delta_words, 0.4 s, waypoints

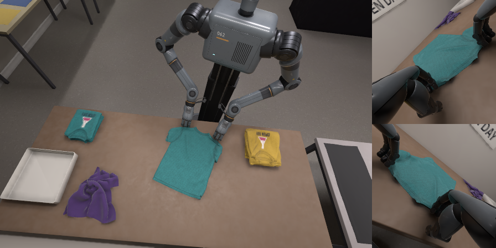R 95 1059 613, -1 100 -3, -25 -3 -97, 30, tips 17 23 123, 26 69 124, 6 70 124, -15 70 121. L 293 1054 527, -3 100 -2, 49 4 87, 30, tips 17 -24 123, 26 -70 125, 6 -70 125, -15 -70 121. Base. Camera 1085, 6 87 49, 100 -7 0

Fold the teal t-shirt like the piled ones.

R right 5 up 11 away 19 tipaway 0 close 1t500500500i500500500m500500500r500500500 L right 11 up 11 away 14 tipaway 0 close 1t500500500i500500500m500501500r500500500 B500500500
